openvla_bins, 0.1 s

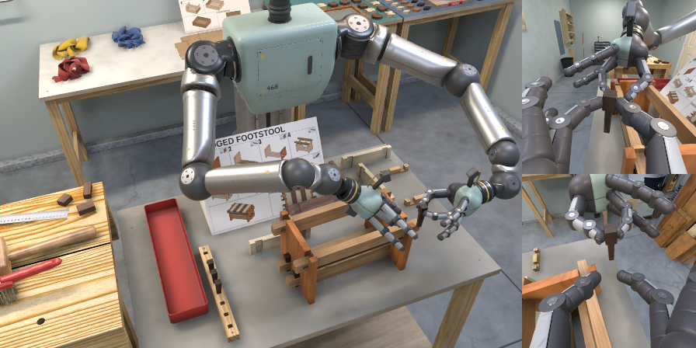R 350 106 1216, 84 40 36, 7 59 -81, 19, tips 0 -19 145, 23 102 129, 0 18 146, -23 101 131. L 418 90 1205, -95 26 -18, -31 -57 76, 10, tips 0 15 144, 23 -78 145, 0 -13 146, -23 -78 145. Base. Camera 1995, -3 -76 -65

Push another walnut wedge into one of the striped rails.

123 117 142 126 120 128 40 128 128 128 128 128 128 128 128 128 128 128 128 134 128 130 105 133 122 0 128 128 128 128 128 128 128 128 128 128 128 128 128 128 128
